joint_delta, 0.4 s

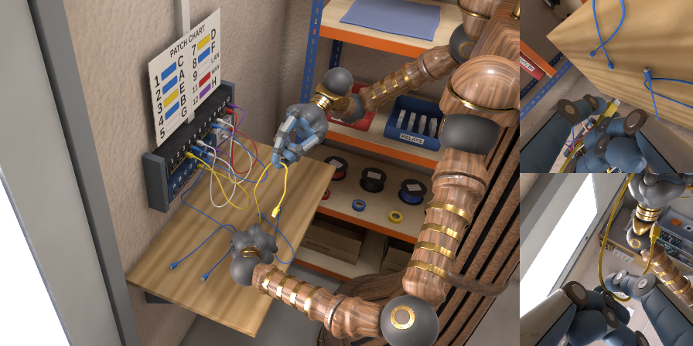R joints 9 41 -63 128 34 -73 -62, 501 303 462, 30 85 -44, -89 42 19, 0, tips 0 21 146, 10 1 179, 0 -25 105, -11 1 179. L joints 90 65 -115 101 -57 53 91, 543 299 147, 17 -84 -51, -11 50 -86, 0, tips 0 -21 149, 14 1 181, 0 24 105, -12 0 181. Torso joints 483. Base. Camera 266 1226 1254, 22 -72 -66, -94 -34 5

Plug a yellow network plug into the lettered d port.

R592463483523554508428500t500505495i497499498m500499507r501500500 Lt500495493i487500493m500501506r515500492 B500500500
